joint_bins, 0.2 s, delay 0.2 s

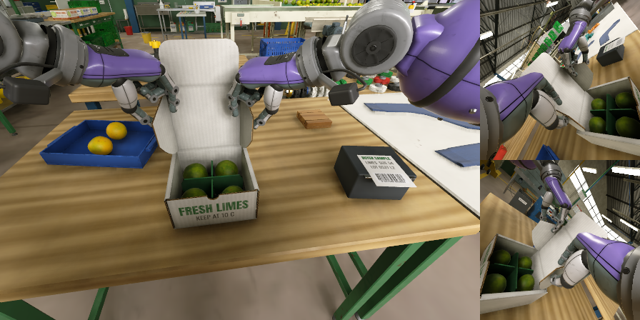R joints 134 55 -83 111 90 -42 -2, 572 -74 186, 35 21 -91, 46 81 36, 15, tips 17 25 125, 15 68 125, 6 43 73, -10 40 66. L joints 120 51 -62 111 81 -57 3, 574 76 201, 34 -18 -92, -51 79 -34, 17, tips 13 -24 124, 15 -67 125, 7 -43 70, -10 -40 63. Torso joints 272. Base. Head -8 38. Camera 211 -12 367, 78 -11 -62, -14 -99 0

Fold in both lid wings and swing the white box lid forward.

127 128 129 127 130 129 124 39 128 128 128 128 128 128 128 128 128 128 128 128 128 128 128 128 128 128 128 40 129 127 128 128 128 128 128 128 129 128 128 128 128 128 128 128 128 128
